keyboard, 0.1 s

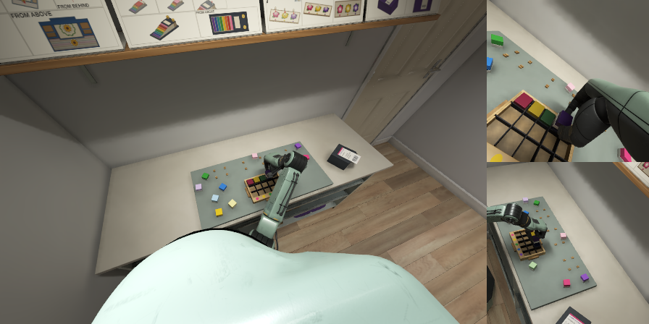R 140 728 492, 0 100 0, -36 0 93, 14, tips 20 33 148, 20 79 150, 8 54 77, -13 51 68. Base. Camera 826, 0 79 61, 100 0 0

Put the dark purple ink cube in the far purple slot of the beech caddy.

> d12 f2 w6 e1 x14
